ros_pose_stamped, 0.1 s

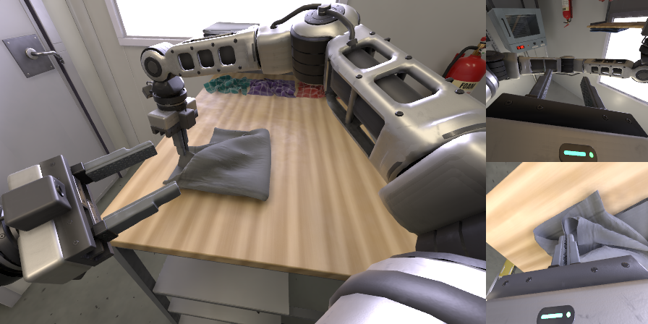R 550 -160 876, 0 0 -100, 52 -85 0, 3. L 314 -63 1029, 2 -99 10, 96 5 29, 56. Base. Head -34 40. Camera 110 -48 1191, 63 -43 -64, -56 -83 0
right_pose: {position: {x: 0.5501, y: -0.1598, z: 0.8759}, orientation: {x: -0.962, y: -0.273, z: -0.001, w: 0.001}}
right_gripper: {position: 0.0029}
left_pose: {position: {x: 0.3137, y: -0.0633, z: 1.0291}, orientation: {x: 0.534, y: 0.405, z: -0.436, w: 0.601}}
left_gripper: {position: 0.0559}
base: {forward: 0.0000, left: 0.0000, turn_left: 0.000}
head: {pan: -0.600, tilt: 0.699}

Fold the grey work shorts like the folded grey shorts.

right_pose: {position: {x: 0.5449, y: -0.1422, z: 0.8728}, orientation: {x: -0.954, y: -0.300, z: -0.002, w: 0.001}}
right_gripper: {position: 0.0025}
left_pose: {position: {x: 0.3137, y: -0.0632, z: 1.0292}, orientation: {x: 0.534, y: 0.405, z: -0.435, w: 0.602}}
